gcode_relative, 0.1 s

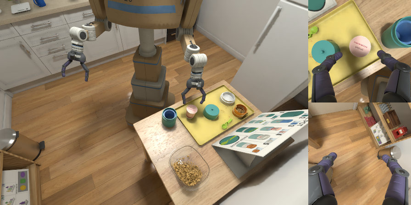R 379 -340 208, 61 -13 -78, 19 -93 31, 106, tips 0 -62 146, 0 61 147. L 349 359 120, 43 10 -90, 23 -97 0, 81, tips 0 49 146, 0 -49 146. Base. Camera 871 262 805, -56 -15 -82, -23 97 -2

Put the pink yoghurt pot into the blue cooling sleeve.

T1 G91 G1 X0.0 Y0.0 Z0.0 A0.0 B0.0 C0.0 S106.1
T2 G91 G1 X3.8 Y1.4 Z-8.8
